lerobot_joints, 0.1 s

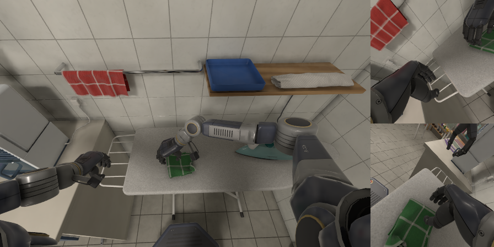R joints 22 67 -103 79 97 -46 -49, 421 42 951, 0 -1 -100, -13 99 -1, 46, tips 15 16 124, 21 77 125, 4 77 125, -13 78 122, -27 79 109. L joints 88 100 -131 129 20 -29 77, 356 291 1031, 3 0 -100, -99 14 -3, 26, tips 15 -26 124, 21 -67 125, 4 -68 125, -12 -68 121, -28 -70 109. Torso joints 726. Base. Camera 110 -4 1583, 64 -4 -77, -7 -100 0
{"right_j1.pos": 22.2, "right_j2.pos": 67.5, "right_j3.pos": -103.0, "right_j4.pos": 79.4, "right_j5.pos": 97.2, "right_j6.pos": -46.2, "right_j7.pos": -49.3, "right_grip.pos": 48, "right_thumb_x.pos": 15.2, "right_thumb_y.pos": 16.3, "right_thumb_z.pos": 124.4, "right_index_x.pos": 21.1, "right_index_y.pos": 77.4, "right_index_z.pos": 125.5, "right_middle_x.pos": 4.2, "right_middle_y.pos": 77.3, "right_middle_z.pos": 125.5, "right_ring_x.pos": -12.8, "right_ring_y.pos": 77.7, "right_ring_z.pos": 121.8, "right_little_x.pos": -27.4, "right_little_y.pos": 79.4, "right_little_z.pos": 109.2, "left_j1.pos": 87.6, "left_j2.pos": 100.3, "left_j3.pos": -130.7, "left_j4.pos": 129.1, "left_j5.pos": 19.8, "left_j6.pos": -29.1, "left_j7.pos": 76.6, "left_grip.pos": 27, "left_thumb_x.pos": 14.8, "left_thumb_y.pos": -26.2, "left_thumb_z.pos": 124.4, "left_index_x.pos": 21.0, "left_index_y.pos": -67.0, "left_index_z.pos": 125.3, "left_middle_x.pos": 3.8, "left_middle_y.pos": -67.7, "left_middle_z.pos": 125.5, "left_ring_x.pos": -12.0, "left_ring_y.pos": -67.6, "left_ring_z.pos": 121.5, "left_little_x.pos": -27.6, "left_little_y.pos": -70.0, "left_little_z.pos": 109.5, "t1.pos": 725.9, "forward.pos": 0.0, "left.pos": 0.0, "turn_left.pos": 0.0}

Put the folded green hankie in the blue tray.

{"right_j1.pos": 21.2, "right_j2.pos": 66.8, "right_j3.pos": -103.1, "right_j4.pos": 78.1, "right_j5.pos": 96.9, "right_j6.pos": -46.3, "right_j7.pos": -49.9, "right_grip.pos": 42, "right_thumb_x.pos": 15.2, "right_thumb_y.pos": 21.3, "right_thumb_z.pos": 124.4, "right_index_x.pos": 21.1, "right_index_y.pos": 73.4, "right_index_z.pos": 125.5, "right_middle_x.pos": 4.1, "right_middle_y.pos": 72.3, "right_middle_z.pos": 125.5, "right_ring_x.pos": -12.8, "right_ring_y.pos": 72.8, "right_ring_z.pos": 121.8, "right_little_x.pos": -27.4, "right_little_y.pos": 75.4, "right_little_z.pos": 109.2, "left_j1.pos": 87.6, "left_j2.pos": 100.3, "left_j3.pos": -130.7, "left_j4.pos": 129.0, "left_j5.pos": 19.8, "left_j6.pos": -29.0, "left_j7.pos": 76.6, "left_grip.pos": 27, "left_thumb_x.pos": 15.4, "left_thumb_y.pos": -25.4, "left_thumb_z.pos": 124.7, "left_index_x.pos": 20.9, "left_index_y.pos": -67.4, "left_index_z.pos": 126.1, "left_middle_x.pos": 3.8, "left_middle_y.pos": -67.6, "left_middle_z.pos": 125.5, "left_ring_x.pos": -12.4, "left_ring_y.pos": -66.9, "left_ring_z.pos": 122.3, "left_little_x.pos": -27.0, "left_little_y.pos": -69.4, "left_little_z.pos": 109.5, "t1.pos": 725.8, "forward.pos": 0.2, "left.pos": 0.0, "turn_left.pos": 0.0}
